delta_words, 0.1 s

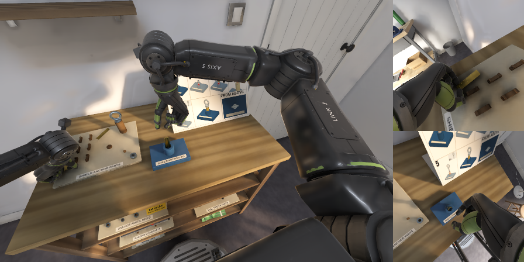R -107 313 338, -45 86 -25, 63 50 59, 8, tips 15 30 125, 15 64 125, 7 44 74, -10 40 66, -21 39 59. L -494 494 279, -7 97 22, 96 0 29, 6, tips 17 -30 106, 18 -57 108, 7 -44 70, -10 -40 62, -21 -39 56. Base. Camera 498, 0 71 70, 100 0 0

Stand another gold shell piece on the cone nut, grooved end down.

R left 5 down 14 near 9 tipnear 12 cw 13 tipleft 2 open 1t500499500i500501500m500500499r500500499l500500500 L left 1 tipaway 0 close 6t501497498i501507497m500500497r500500498l501500499 B500500500
